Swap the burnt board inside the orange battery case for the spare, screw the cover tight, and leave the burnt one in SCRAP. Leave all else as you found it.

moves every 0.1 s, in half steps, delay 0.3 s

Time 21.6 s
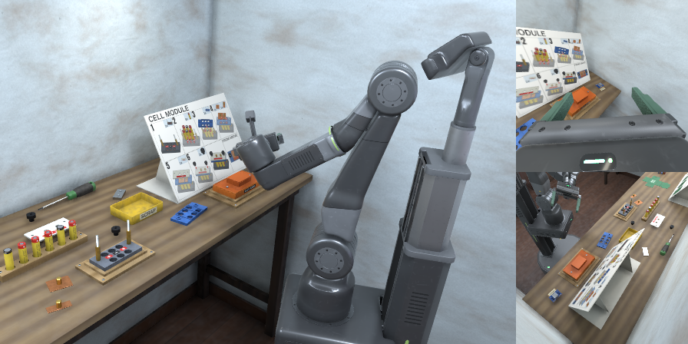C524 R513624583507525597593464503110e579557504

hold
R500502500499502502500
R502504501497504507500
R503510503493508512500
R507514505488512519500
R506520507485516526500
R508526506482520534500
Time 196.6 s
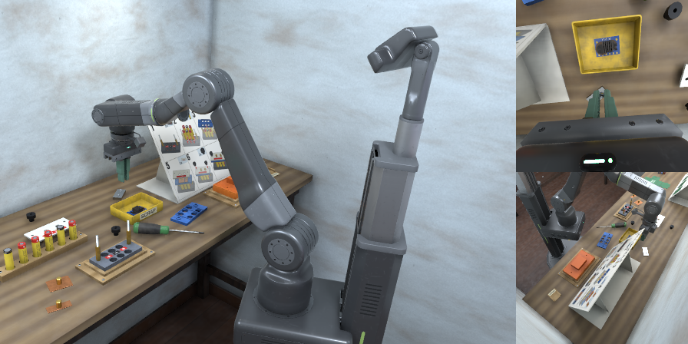C524 R411669594499600500444499417008e480576542

R614500508
R615498526
R610498543
R605498556
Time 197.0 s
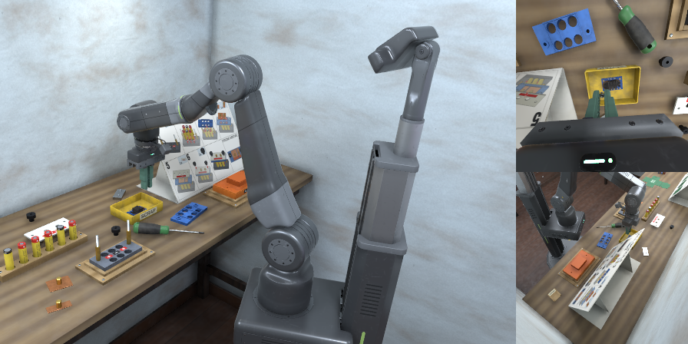C524 R432669584499600500444499417008e496565534

R597498570
R588498580
R586500585
R585500587
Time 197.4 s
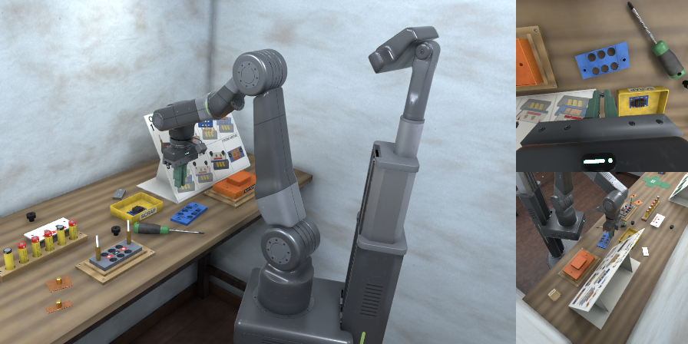C524 R457669593499600499444499417008e509561534

R585498589
R585498587
R587498588
R585498587
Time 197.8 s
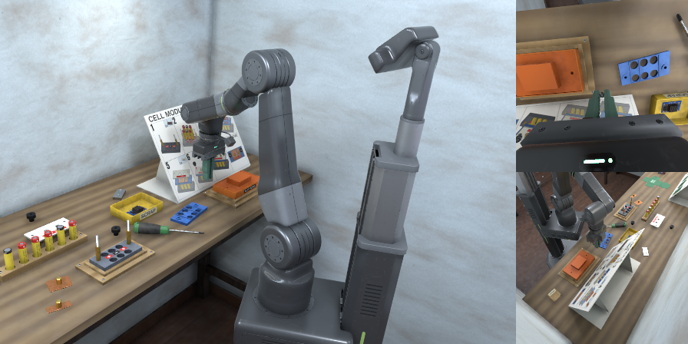C524 R476669611499600499444499417008e514562541

R582500584
R575500576
R556498558
R538498535
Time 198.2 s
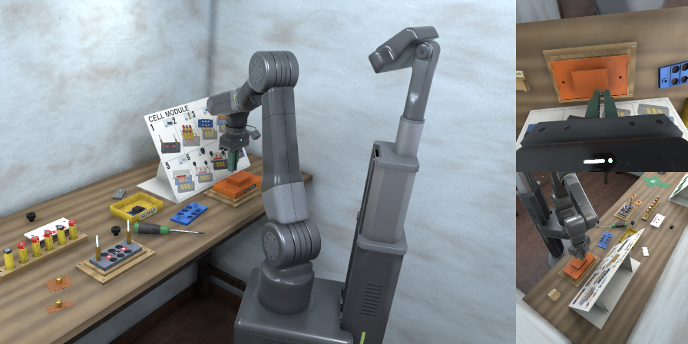C524 R496669630499600499444499417008e517565552

R517498516
hold
hold
hold
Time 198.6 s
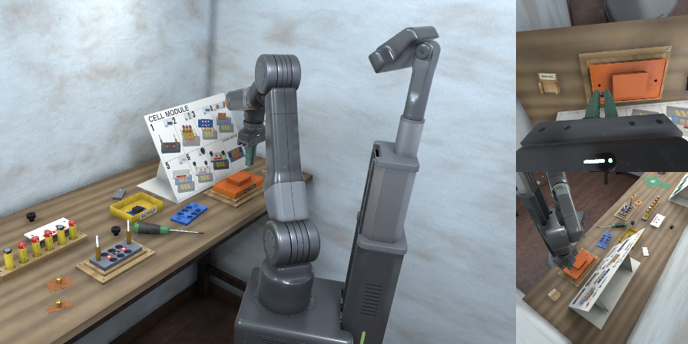C524 R509669643499600499444499417008e520568561

hold
hold
R499500497
hold
R498500499
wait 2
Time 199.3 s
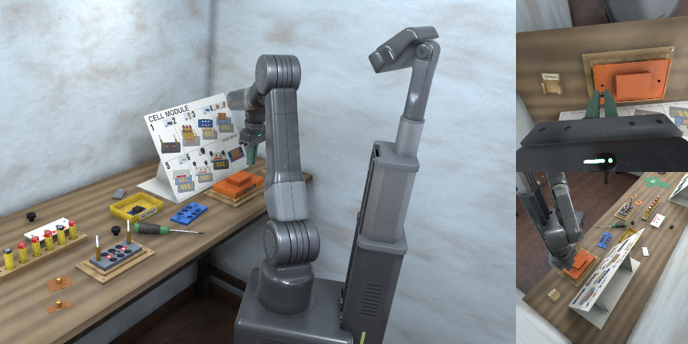C524 R509669644499600500444499417008e520568562

hold
R502506496
R502516496
R501526498501500498500
R501532498
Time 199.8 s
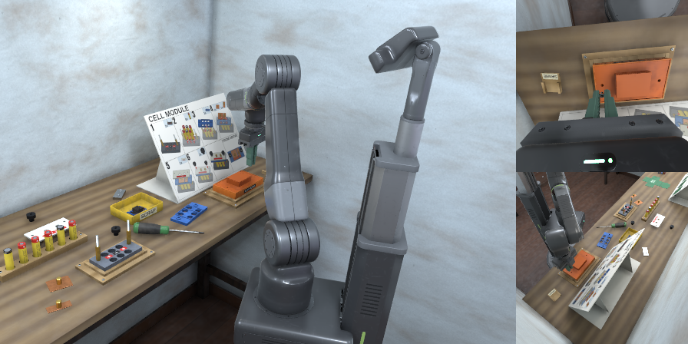C524 R509669644499600500444499417008e520568562

R499528497
R501520498
R501514498
R501512498
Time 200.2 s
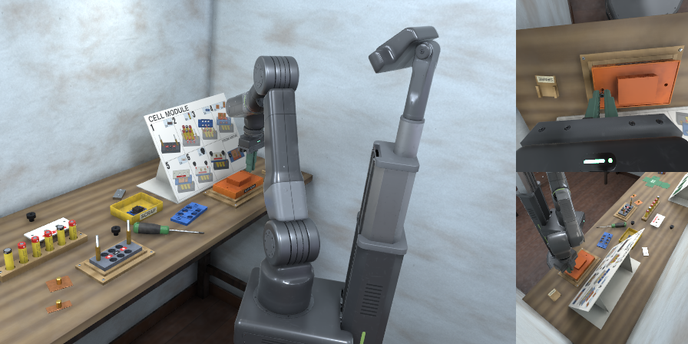C524 R509676643500600500444500417008e519570564

R501508498
R501506498
hold
hold
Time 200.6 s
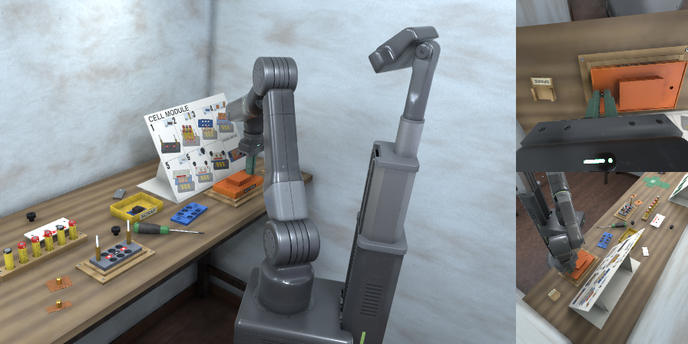C524 R509679643500600500444500417008e518571565

R501498498
hold
hold
hold
R501498498500500500512
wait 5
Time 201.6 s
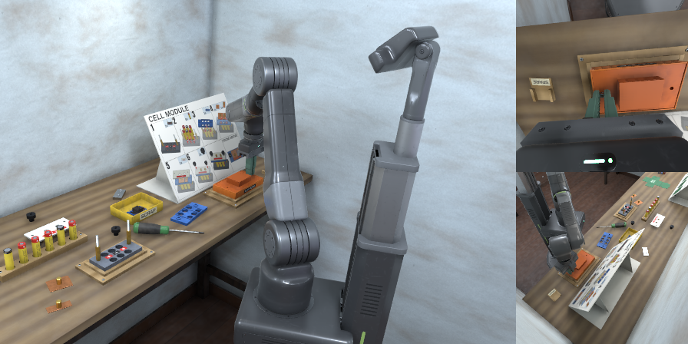C524 R509679643500600500444500417008e518571566

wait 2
R496492498
R493482497
R483470489
R472462478
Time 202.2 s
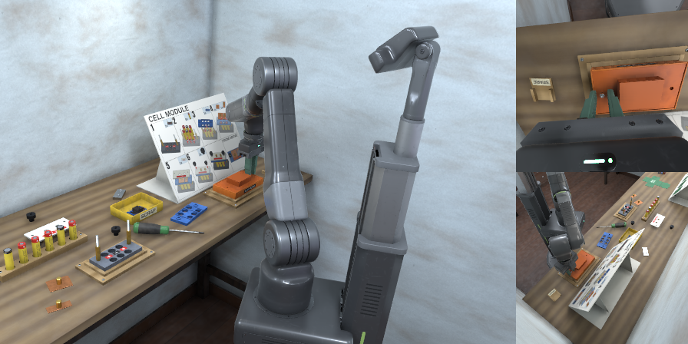C524 R509679643500600500444500417020e518571566

R456462460
R441470443
R427482429
R420494422
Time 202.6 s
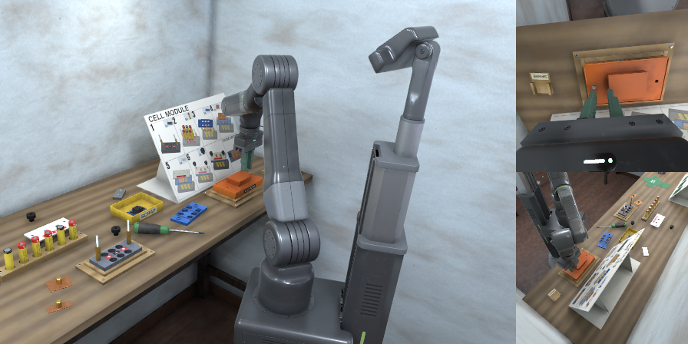C524 R504672640500600500444500417020e518569562

R418500416
R418500416
R418498416
R418498416
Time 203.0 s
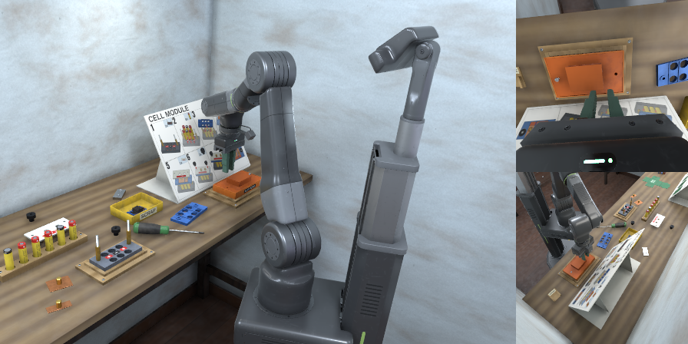C524 R487669624501600500444500417020e515564550

R415498418
R413498421
R410500424
R408500430
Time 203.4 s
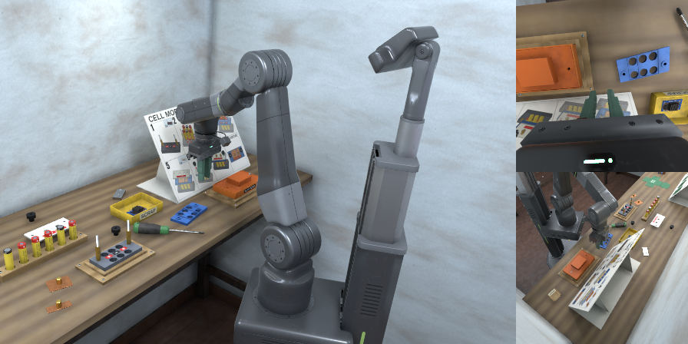C524 R469669606501600500444500417020e511562541

R404500439
R403500452
R403500478
R404498506
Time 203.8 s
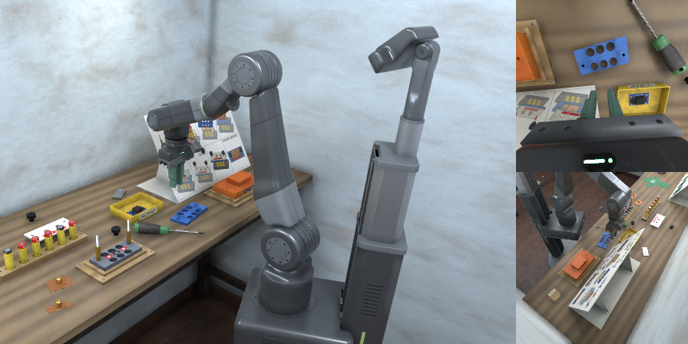C524 R448669590501600500444501417020e505562535

R409500536
R411500559
R413500570
R418500572
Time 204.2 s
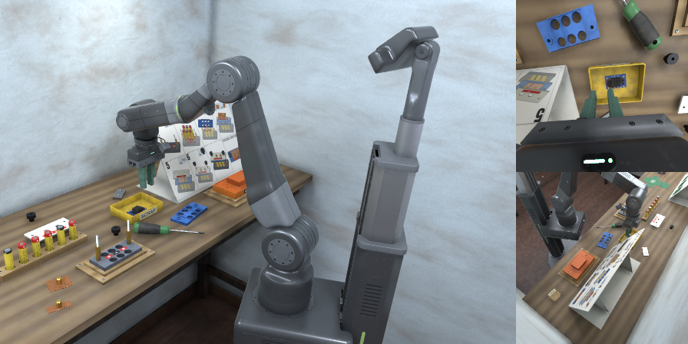C524 R427669588501600500444500417020e493567536

R431502563
R443504548
R463504532
R479504520
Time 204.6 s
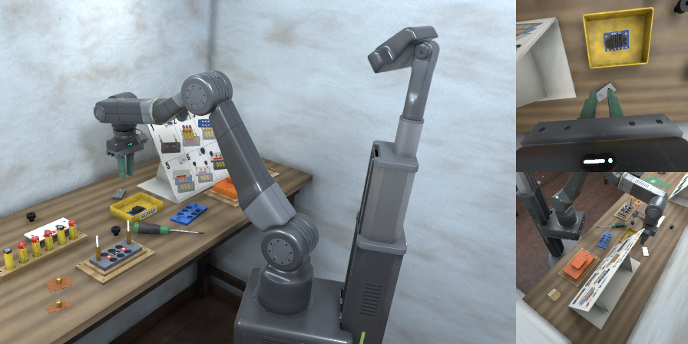C524 R408670603501600499444500417020e477580546

R493500508
hold
hold
hold
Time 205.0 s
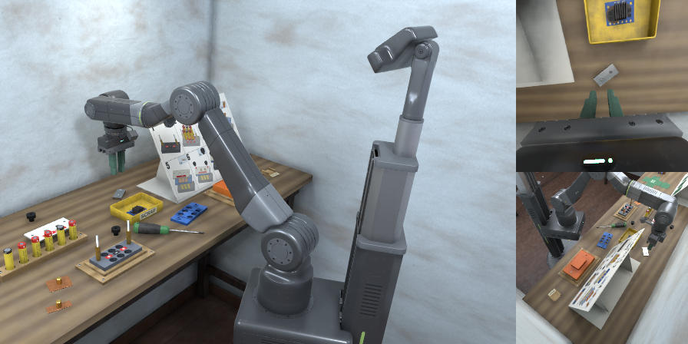C524 R400671610501600499444500417020e469589552

R501500498
hold
hold
hold
hold
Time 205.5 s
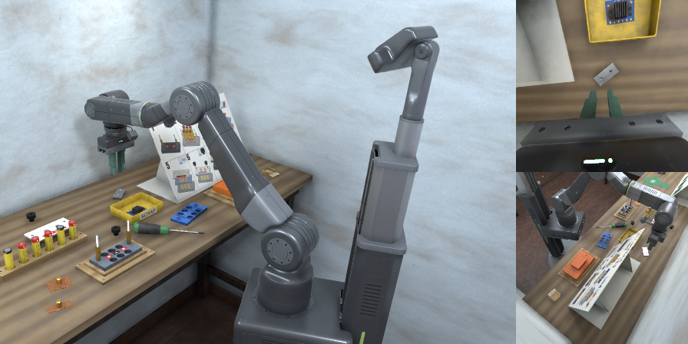C524 R400671610500600500444500417020e469589552

R506506496
R509516493
R512530492502500501500
R512544492
R509546493
R506542496
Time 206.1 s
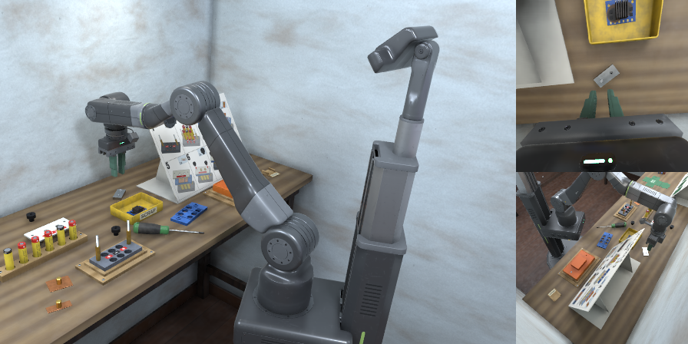C524 R401673610500600500444500417020e469589552

R503532497
R503522497
R501510498
R501504498
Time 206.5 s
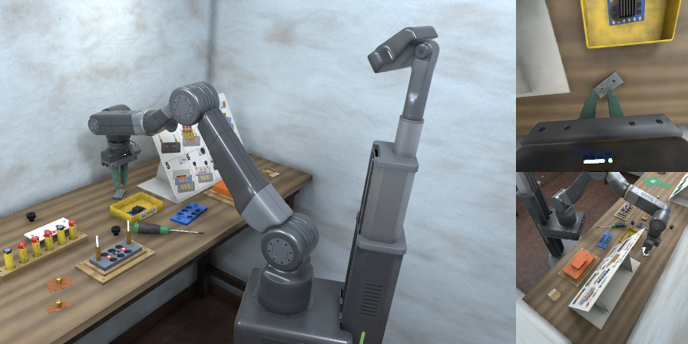C524 R402683609500600500444500417020e468590552

hold
hold
R501498498500500500480
hold
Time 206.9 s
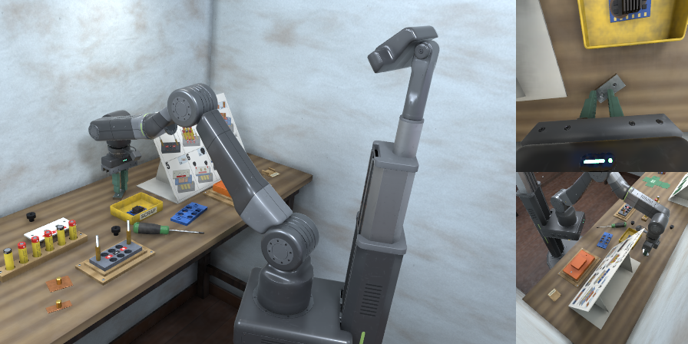C524 R403687609500600500444500417020e467591553

hold
hold
hold
hold
hold
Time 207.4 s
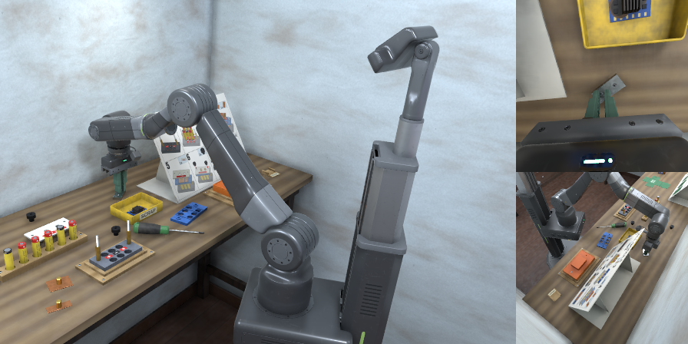C524 R402687609500600500444500417008e467591553

hold
hold
hold
R503496499
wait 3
R501494498
R501488498
R503470497
R503452497
